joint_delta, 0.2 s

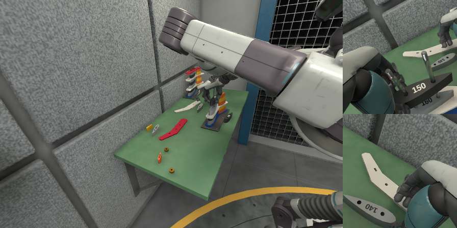R joints 104 58 -94 83 87 -38 10, 839 -364 872, -4 11 -99, 95 31 0, 41, tips 21 28 154, 34 89 155, 9 89 155. L joints 135 5 -116 110 64 -75 130, 633 -191 982, 3 -12 -99, -96 -26 0, 23, tips 22 -34 153, 34 -78 155, 9 -77 154. Torso joints 456. Base. Camera 137 640 1422, 65 -59 -49, -70 -71 -8

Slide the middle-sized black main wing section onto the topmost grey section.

R499500500500500501500501t500500500 L471499494496470496510485t504464487i498519493m499516493 B500500500
